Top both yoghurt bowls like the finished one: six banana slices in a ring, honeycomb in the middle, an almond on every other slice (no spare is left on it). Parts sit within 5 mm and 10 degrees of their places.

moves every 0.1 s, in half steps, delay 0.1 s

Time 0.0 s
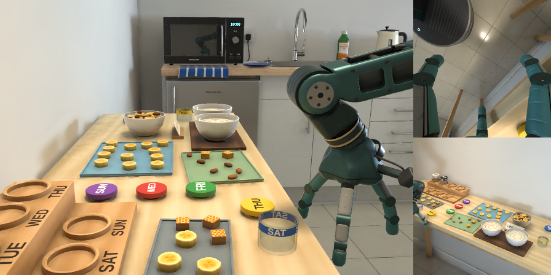C515 R557573395500600500401500488148t500416653i573542653m427542653e601490394

hold
R505506497500510500500t500506500i495497500m505497500
R512514493501524502500t500512500i490494500m510494500
R521520489501538502500t500511500i490494500m510494500
R528520487501550504500t500509500i491495500m509495500
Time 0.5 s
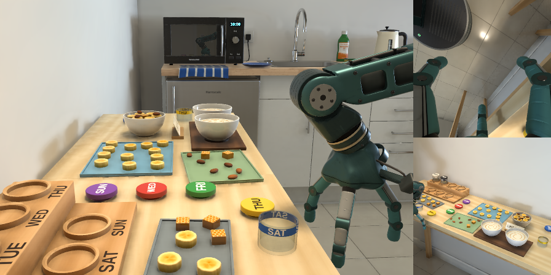C515 R559575394499600501400499499134t500425653i565538653m435538653e602491394

R531512485500560506500t500506500i491495500m509495500
R533502484498566506500t500505500i491495500m509495500
R529490483497572503500t500505500i491495500m509495500
R527478484497576503500t500507500i491495500m509495500
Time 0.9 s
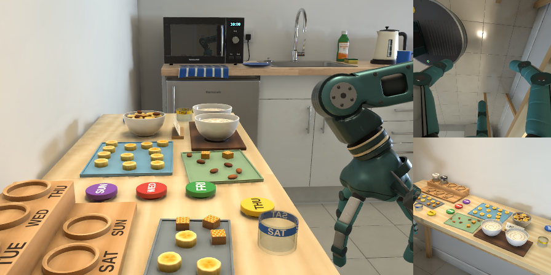C515 R565577390496600502409496542112t500433653i555532653m445532653e612496395

R519464484498576501500t500508500i491495500m509495500
R510454484496576499500t500508500i490494500m510494500
R500446485496578499500t500508500i490494500m510494500
R491442485496578499500t500508500i490494500m510494500
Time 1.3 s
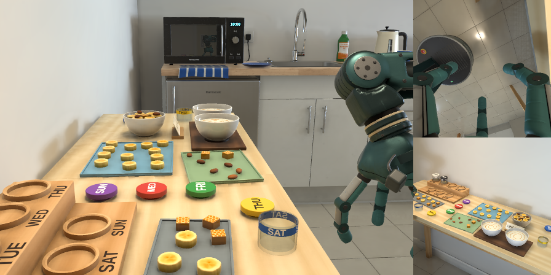C515 R569569387497600502445497583089t500442653i544525653m456525653e625500396

R481438485496576499500t500508500i490494500m510494500
R475434485497574497500t500509500i489494500m511494500
R471434486497572497500t500512500i489494500m511494500
R468438487497568497500t500512500i493496500m507496500
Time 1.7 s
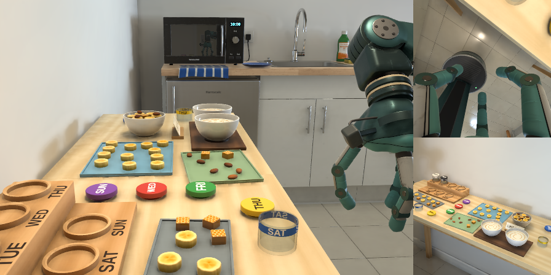C515 R564555384498600501496499600063t500453653i531518653m468518653e630501396

R468442487498562499500t500513499i495497499m505497499
R468444487500556500500t500513499i496498499m504498499
R472452490500546500500t500504499i492496498m508496498
R475462493498538499500t500511496i482489492m518489492
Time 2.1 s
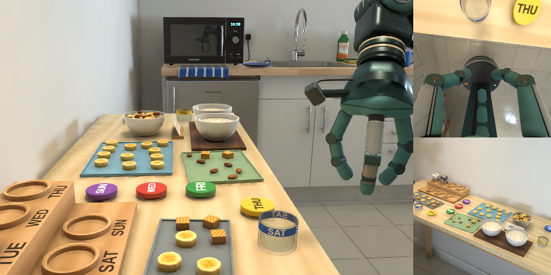C515 R558543381499600500538500592042t500469652i525514652m475514652e630501395

R485476494499526498500t500503500i500500501m500500501
Rt500508499i494497498m506497498
R498498499t500498502i509505504m491505504
hold
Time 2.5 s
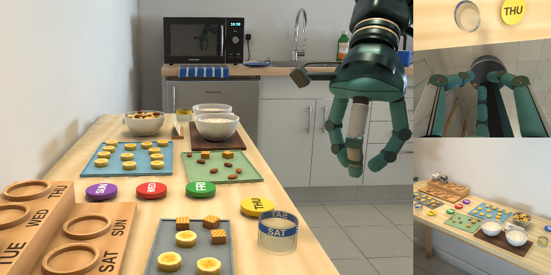C515 R555539380500600500552500585025t500476651i517510650m483510650e627500395

hold
B500500497
B500500490
B500500480
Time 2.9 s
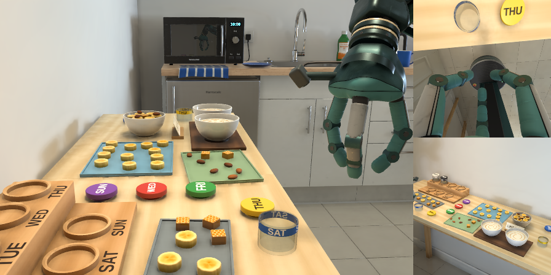C515 R555539381500600500552500585036t500473652i523513652m477513652e627500395

B500500470
R501500502 B500500460
B500500451
B500500443
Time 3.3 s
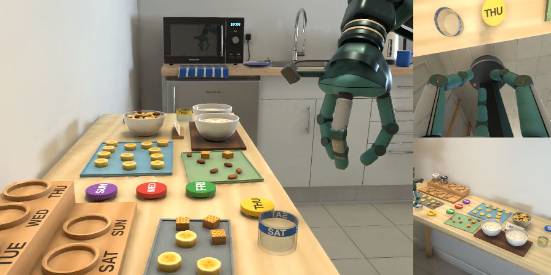C515 R554539391500600500560500580037t500473652i523513652m477513652e627500398

R499498502 B500500436
B500500429
B500500424
B500500420
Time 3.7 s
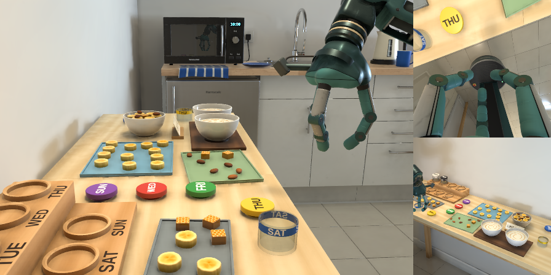C515 R555539413500600500574500567037t500473652i523513652m477513652e628500405

B500500417
R500500500502502501500 B500500416
B500500415
R500500500500500500500 B500500416
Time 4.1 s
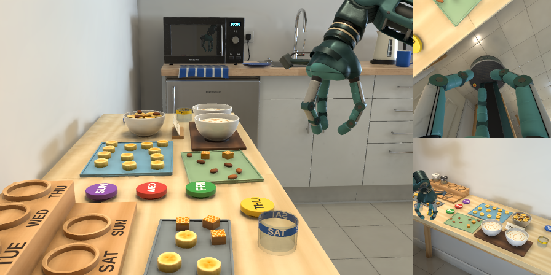C515 R562539438500600500588500547037t500473652i523513652m477513652e631500413

B500500418
B500500422
B500500427
B500500432
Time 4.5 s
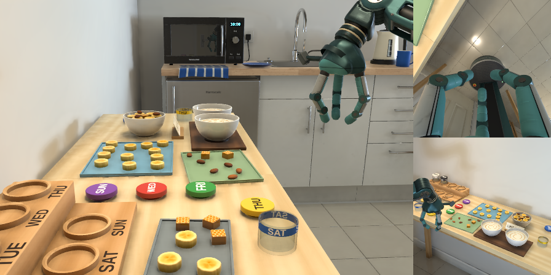C515 R574539461500600500597500526037t500473652i523513652m477513652e636500421

B500500439
B500500447
B500500455
R499500498 B500500464
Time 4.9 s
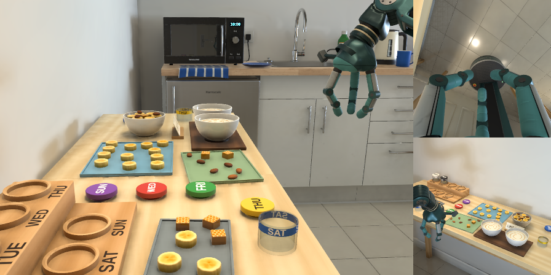C515 R587539476500600500600500509037t500473652i523513652m477513652e640500426

B500500474
B500500484
hold
B506500504
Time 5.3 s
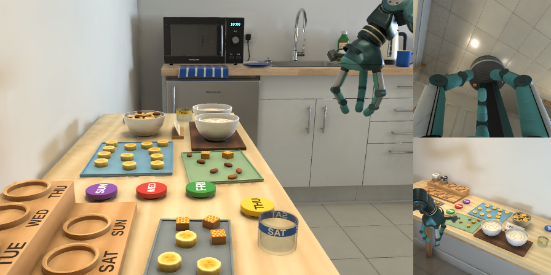C515 R592539481500600500600500502037t500473652i523513652m477513652e643500427

B515500515
R498502501 B527501525
R493504504 B537501534
B546502541
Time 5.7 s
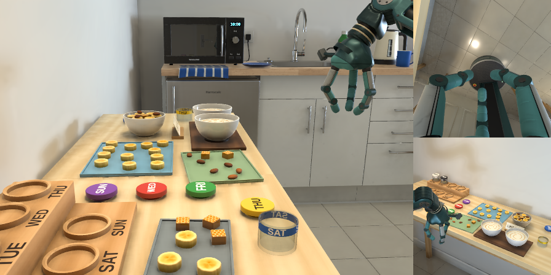C515 R584538482499600500600500507037t500473652i523513652m477513652e638500431

B553502547
R498502499500498500500 B560503553
R499500498 B565503557
B569504561
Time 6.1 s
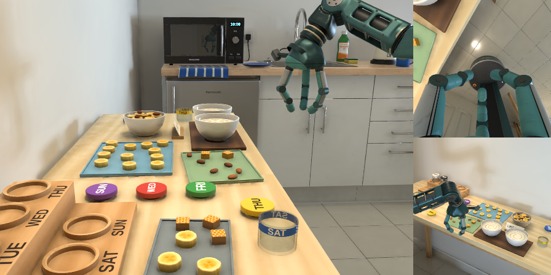C515 R556539487500600500598500522037t500473652i523513652m477513652e619500443

B570504562
B571504563
B569504561
B566504559
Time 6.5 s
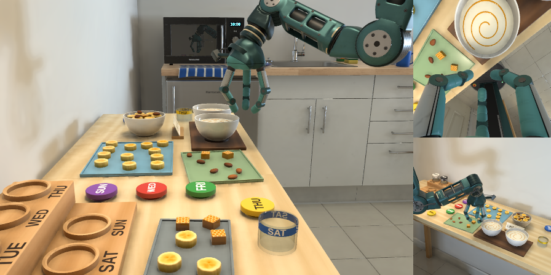C515 R520539487500600500592500539037t500473652i523513652m477513652e591500454

B561504554
B555503548
B548502540
B539502533
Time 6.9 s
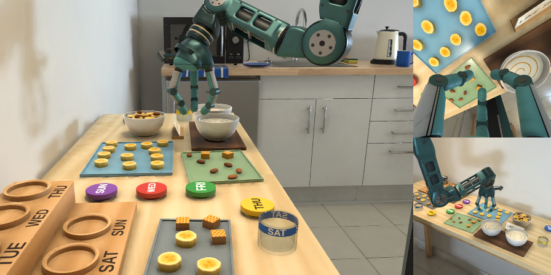C515 R491539481500600500585500553037t500473652i523513652m477513652e565500460

B530501526
B519501516
R506498502 B508501506
hold
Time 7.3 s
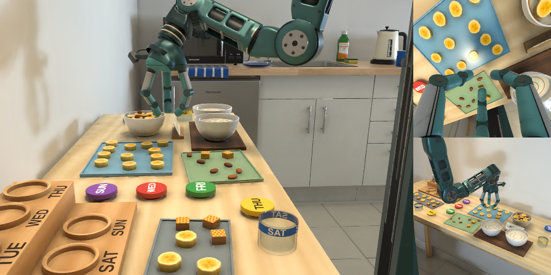C515 R478539477500600500581500558037t500473652i523513652m477513652e551500462

hold
hold
R498500499
hold
